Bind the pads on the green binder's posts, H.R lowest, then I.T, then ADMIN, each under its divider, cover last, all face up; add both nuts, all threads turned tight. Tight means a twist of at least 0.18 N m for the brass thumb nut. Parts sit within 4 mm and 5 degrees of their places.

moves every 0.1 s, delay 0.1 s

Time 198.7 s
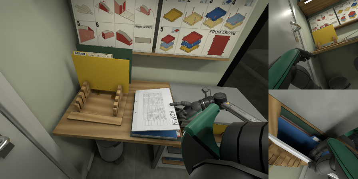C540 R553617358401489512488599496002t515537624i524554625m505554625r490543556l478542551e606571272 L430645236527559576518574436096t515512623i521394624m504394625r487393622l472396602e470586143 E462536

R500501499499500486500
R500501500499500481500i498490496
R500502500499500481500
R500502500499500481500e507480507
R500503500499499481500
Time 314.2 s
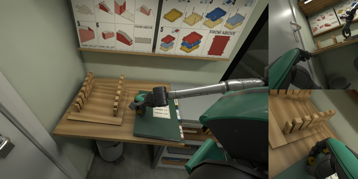C540 R511624353500600500458500591030t515525624i524570625m506569625r490540566l478539559e597540311 L430645236527559576518574436096t515512623i521394624m504394625r487393622l472396602e470586143 E462536

Rt500508498i499496499m500496499r500500499l501501499
R500500501t501515496i499493499m500493498r500500497l501501498
Rt502520494i499491498m500491497l501500497
Rt502515496i500496499m500496499r500500497l500500497
Rt502517495i499493498m500496499r500500497
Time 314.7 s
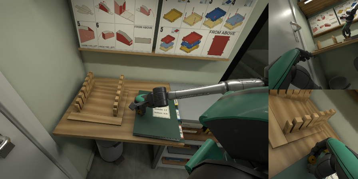C540 R511625352500600500458500591018t515530623i523564624m506562623r490540563l479539557e597540311 L430645236527559576518574436096t515512623i521394624m504394625r487393622l472396602e470586144 E462536

R499499502500509500500r500500497l500500498
R499499501500530500500t502520494i499490498m500494498r500500497l500501498
R499500501500549500500r500501497l500501498
R499500501500558500500i499490497m499493498l500501498e456505538
R500500501500560500500t504520493r500501498l500501498
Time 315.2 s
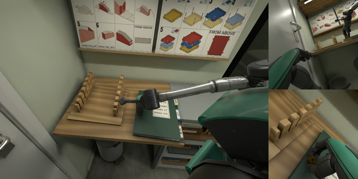C540 R510624352499600499514501599016t513531623i524563625m506562623r490541558l478541553e586542321 L430645236527559576518574436096t515512623i521394624m504394625r487393622l472396602e470586144 E462536

R500499501500560499500
R500499501500560499500t505521493r500501499l500501499
R500499501500560499500
R500499500500560499500
R500499500499560499500t506521493r499501499
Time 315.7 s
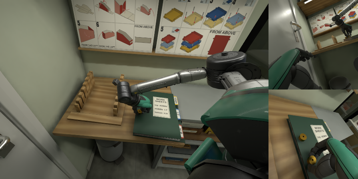C540 R511624352499600500588501548016t513531624i524563625m506561624r490542557l478542551e569545331 L431645236527559576518574436096t515512623i521394624m504394625r487393622l472396602e470585143 E462536

R500499500499560500500e479507505
R501499500500560500500
R501499500500560500500
R501499500499560500500
R501499500499560500500
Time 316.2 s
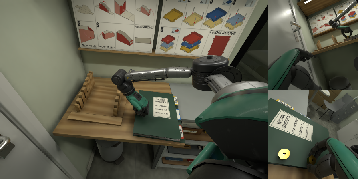C540 R510625352500600500579500439016t514531624i524563625m506561624r490542556l478542551e560550333 L431645236527559576518574436096t515512623i521394624m504394625r487393622l472396602e470586143 E462536

R501499500499560500500
R501499500499560500500
R501499499500560500500
R500499499500560501500
R500499499500560501500e539490484
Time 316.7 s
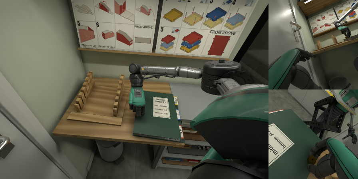C540 R510625352501600501487501401016t514531624i524563625m506561624r490542556l478542551e571551329 L431645235527559576518574436096t515512623i521394624m504394625r487393622l472396602e470586143 E462536

R500499499499560501500
R500499499499560501500
R500499499499560501500
R500499499500560500500t505521493i498489497
R500499499500557501500
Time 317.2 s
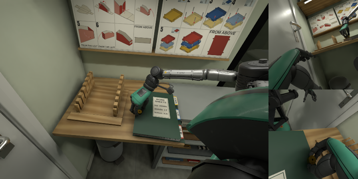C540 R510625353501600500412501452016t515531624i524563625m506561624r490542556l478542551e587545320 L430645236527559576518574436096t515512623i521394624m504394625r487393622l472396602e469586143 E462536

R500500499500548501500
R500500499500540501500
R499500499500535500500t504517495i498491497m500496498
R498499499500524501500t502506498i499497499m500498499
Rt500499500i500501500m500501500
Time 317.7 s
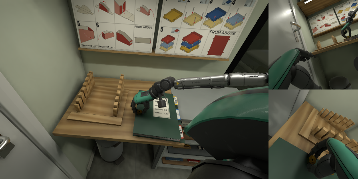C540 R511624353500600500404500527017t515530624i523563625m505561624r490542556l478542551e598538310 L430645236527559576518574436096t515512623i521394624m504394625r487393622l472396602e470586143 E462536

R499500499500491500500
R499500499500476500500t500499500i500502500m500502500
R499499499500467500500t501499500i500503500m500503500
R499499500500460500500t500496500i500505500m500505500r500500501l500500501
R499499500500450500500t500496500i500504500m500506501r500500503l501498503
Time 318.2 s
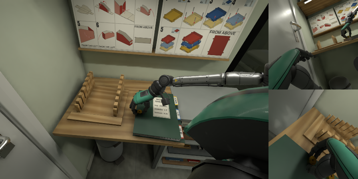C540 R510624353501600500401501487025t515526624i524567625m505565624r490542556l478542551e595541314 L430645236527559576518574436096t515512623i521394624m504394625r487393622l472396602e470586143 E462536

R499499500500443501500r500499503l501497504e469517527
R499499500500441501500m501502501r500498506l500499504
R500499500500440500500r500499505l500500503
R501500499500440499500m501501500l500500503
R501500500501440499500r500500502
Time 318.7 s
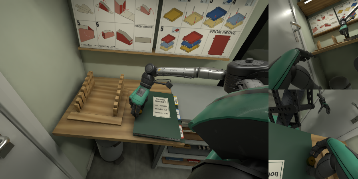C540 R510624352499600500450499413031t515524624i524570625m506569625r490541563l478540557e581547324 L431645235527559576518574436096t515512623i521394624m504394625r487393622l472396602e470585143 E462536

R501500501501441499500r500500502
R501500501501441498500l501500501
R501500501501441498500l501500501e469499511
R501500500501440499500r500500501
R501500501501440499500
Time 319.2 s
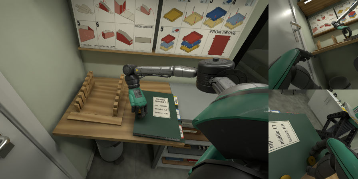C540 R510624352499600499559500419031t515523624i524570625m507570625r490541566l479539559e561550333 L431645235527559576518574436096t515512623i521394624m504394625r487393622l472396602e470586143 E462536

R501501501502440499500
R501500501502440499500
R501500501501441499500
R501500501501441499500
R500500501501441500500e518488496
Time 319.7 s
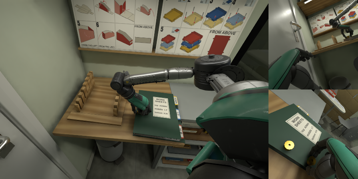C540 R511624352500600500599500511031t515523624i524570625m507570625r490541566l479539559e562548333 L431645236527559576518574436096t515512623i521394624m504394625r487393622l472396602e470586143 E462536

R500500500501441500500
R500500500500441500500
R501500500500441500500
R501500501500441500500
R500500501500441500500
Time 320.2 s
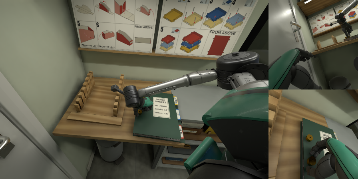C540 R511624353500600499540501592031t515523624i524570625m507570625r490541566l479539559e580543326 L431645236527559576518574436096t515512623i521394624m504394625r487393622l472396602e470586143 E462536

R500500501500441500500
R500500500500441501500
R500500500500445501500
R500500501500452501500
R500500501500457501500
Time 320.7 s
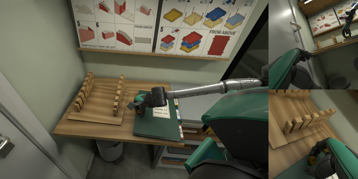C540 R510624352501600499453501588031t515523624i524570625m507570625r490541566l479539559e596541312 L430645236527559576518574436096t515512623i521394624m504394625r487393622l472396602e469586143 E462536

R500499502500469501500
hold
R501499502500497501500
hold
hold
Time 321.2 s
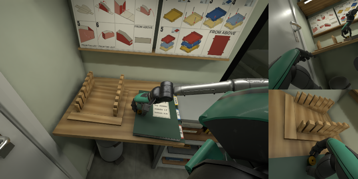C540 R510624353500600500425500566031t515523624i524570625m507570625r490541566l479539559e600539307 L431645236527559576518574436096t515512623i521394624m504394625r487393622l472396602e470586143 E462536

Ri500501500
R499500501t500501500
Rt501506499i500498500m499497499r500500499
R499500501t500501500i500499500m500498500r500499500
Rt500502500i500494500m500493500
Rt500498501i500496501m500497501
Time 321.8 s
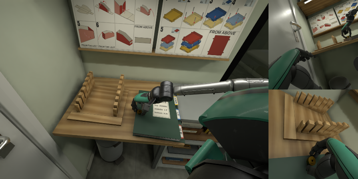C540 R510624353500600500425500566027t515525624i524568625m506567625r490540566l479539559e600539308 L430645236527559576518574436096t515512623i521394624m504394625r487393622l472396602e470586143 E462536

Rt500499500i500496500m500496500
Rt500499500i500495500m500496500
Rt500507499i500497499m500497499r500501500
R500500500t501516497i499494498m500495498r500500498l500500498
Rt500502500i500499500m500499500r500501500l500500501
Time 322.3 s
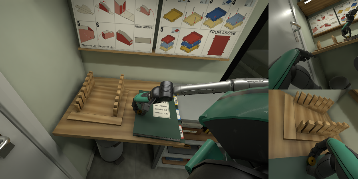C540 R510624353500600500425500566020t515526624i524562625m506561624r490540565l479539559e600539308 L430645236527559576518574436096t515512623i521394624m504394625r487393622l472396602e470586143 E462536

Rt501509498i499495499m500496499r500500499l500500499
Rt501517495i499491497m499492497r500500497l500500498
Rt502522493i498489496m499491496r500500497l501500497
R500500500500502500500r500500497l501501498
R500500500500516500500t502523493i498489497m500491497r500500497l501501498
R500500500500531500500l500501498
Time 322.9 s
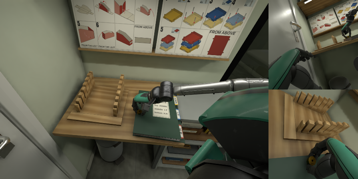C540 R510624353500600500426500567017t515528624i523560625m506559624r490540562l479540556e600539308 L430645236527559576518574436096t515512623i521394624m504394625r487393622l472396602e470586143 E462536

R500500501500541500500t501515496i499492498m500494498r500500497l500500498
R500500501500549500500t502517495i499491497m500493497r500501497l500500498
R500500501500556500500t503520494i498490497m500492497l500501498e467507533
R500500500500559500500t504522493i498489496m500491496r500501498l500501498
R500500500500559500500i498490496r500501498e451505536
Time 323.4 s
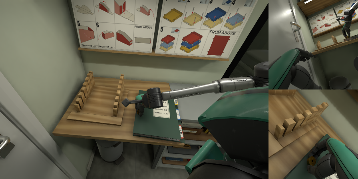C540 R510624353499600499500501600017t513528624i524560625m506559625r490541558l478541552e587542320 L430645236527559576518574436096t515512623i521394624m504394625r487393622l472396602e470586144 E462536

R499500500500559499500t505521493
R499499500500559499500i498491497r499501499
R498499499499560499500
R498499500499560500500
R498499500499560500500t507521494r500501500e469506510
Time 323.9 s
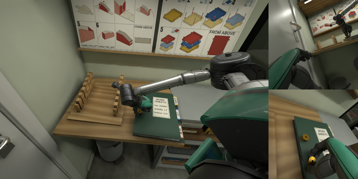C540 R511625353499600500580500559016t513528624i524559625m506559625r490542556l478542551e569545331 L430645236527559576518574436096t515512623i521394624m504394625r487393622l472396602e470586144 E462536

R498499500499559500500
R498499500499559500500
R498499500499560501500
R498499500499560501500t505519494m499491496
R499499500499560501500t505518495i497489496
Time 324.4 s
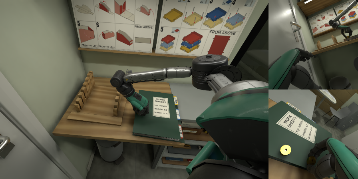C540 R511624353500600501592500460016t515528624i525560625m506559625r490543556l478542551e559549334 L431645236527559576518574436096t515512623i521394624m504394625r487393622l472396602e470586143 E462536

R499499501499559501500t505517495m499492496
R499499501500559501500t504517495
R499499501500560501500m500493497
R500499501500560501500t503519494m500492497
R500499501500560502500t503520493i498488495
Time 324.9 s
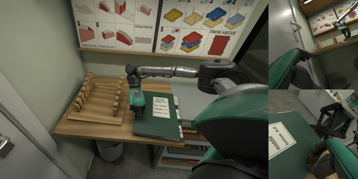C540 R510625352501600500512500401016t516528624i524561626m505559624r490543556l478542551e566551331 L431645236527559576518574436096t515512623i521394624m504394625r487393622l472396602e470586143 E462536

R500499501500560502500t503521493m500492496
R500499501500560501500
R500499500500560501500i497488496
R501499500500560501500
R501499500500558501500
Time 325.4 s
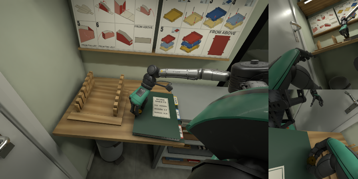C540 R510625353501600500415501448016t515528624i524560625m505559624r490543556l478542551e590544318 L431645236527559576518574436096t515512623i521394624m504394625r487393622l472396602e470586143 E462536

R501500500500550501500
R501500500501541501500
R501500500501536500500t504519494i498489496
R501500500500527501500t502509498i499495499m500496499
R500499499500514501500t500499500i500501500m500501500
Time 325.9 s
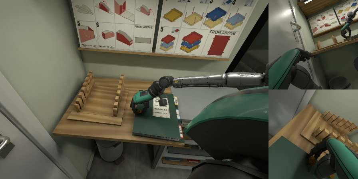C540 R510625353501600500403501523016t515528624i524560625m505559624r490543556l478542551e598538310 L431645236527559576518574436096t515512623i521394624m504394625r487393622l472396602e470586143 E462536

R500500499500495500500t500499500i500501500
R500500499500478500500t500498500i500501500m500501500
R500500499500468500500t500498500i500502500m500502500
R500499499500461500500t500496500i500504500m500504500
R499499499500452500500i499508500m501508500r500499502l500499501
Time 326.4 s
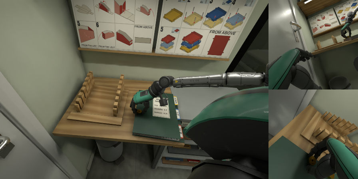C540 R510625353501600500400501498022t514525624i524563625m505563625r490543556l478542551e595541314 L431645236527559576518574436096t515512623i521394624m504394625r487393622l472396602e470586143 E462536

R499499500500444501500t501499500i499508500m501508500r500498506l501498505e470516526
R499499501500441501500i500504500m501505500r500498506l500499504
R500499501501441500500i501500500m500501500r500500502
R500500500501441500500r500500502l500500502
R500499500501440500500i500499500r500500502
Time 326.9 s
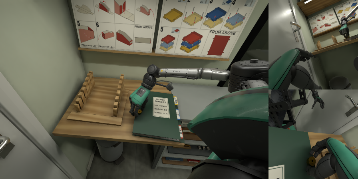C540 R510625352500600500438500422032t515524624i524571626m506570625r490541562l478540556e582547324 L431645235527559576518574436096t515512623i521394624m504394625r487393622l472396602e470586143 E462536

R500500500501440499500
R501500501501441498500r500500502l501500502e463503515
R501500501501441498500r500500502
R501500502501440499500
R501500501501440499500r500500501l500499501
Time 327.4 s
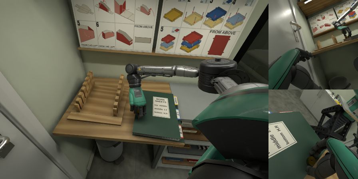C540 R510624352499600499546500411031t515524624i524570626m506570625r490541565l479540559e561550332 L431645235527559576518574436096t515512623i521394624m504394625r487393622l472396602e470585143 E462536

R501500501502441499500
R500500501502441500500
R500500501501441500500
R501500501501441499500e510488499
R501500501501441499500
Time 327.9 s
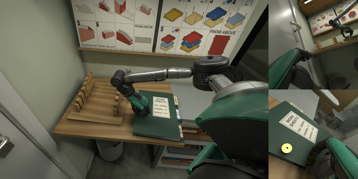C540 R511624352500600499600500496031t515524624i524570626m506570625r490541566l478539559e561548333 L431645235527559576518574436096t515512623i521394624m504394625r487393622l472396602e470585143 E462536

R500500501501441500500
R500500500500441500500
R500500500500441500500
R500500501500441500500
R500500501500441500500
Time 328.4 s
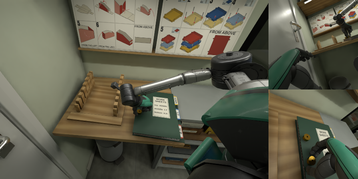C540 R511624353500600500562500579031t515524624i524570626m506570625r490541566l478539559e574544329 L431645236527559576518574436096t515512623i521394624m504394625r487393622l472396602e470586143 E462536

R500500500500441501500
R500500500500441501500
R500500501501449501500
R500499501501471501500
hold
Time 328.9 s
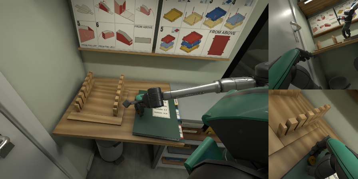C540 R510624353501600500466500594031t515524624i524570626m506570625r490541566l478539559e595541313 L430645236527559576518574436096t515512623i521394624m504394625r487393622l472396602e470586143 E462536

R500500501500499501500
hold
hold
Ri500499500
R500501501t500505499i500497499m500498499
